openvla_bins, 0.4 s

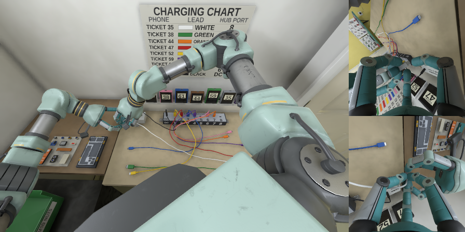R -219 24 580, -53 52 67, -72 -70 -3, 0, tips 0 -8 147, 6 4 147, -7 4 147. L -233 41 604, 78 41 47, -62 49 61, 23, tips 0 20 133, 17 -9 132, -17 -9 132. Base. Head -33 50. Camera 599, 0 -64 -77

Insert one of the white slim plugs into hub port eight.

149 122 129 122 145 140 0 128 128 128 128 128 128 128 128 128 108 125 125 128 128 128 42 128 128 128 128 128 128 128 128 128 128 128 128 128 128
